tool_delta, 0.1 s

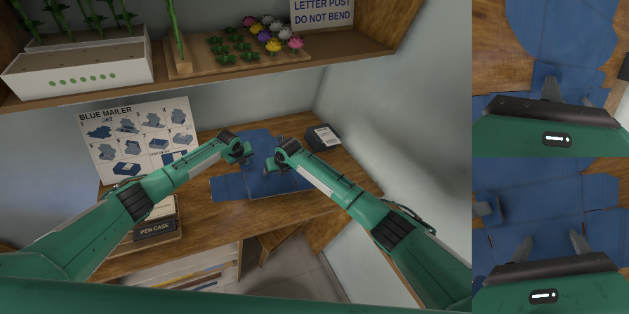R 169 728 540, -6 96 27, 97 0 22, 79. L 48 715 589, 36 89 29, 89 -42 18, 0. Base. Camera 745, 0 76 65, 100 0 0

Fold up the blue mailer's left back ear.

R494500513501499499501 L498501513499500500501 B500500500
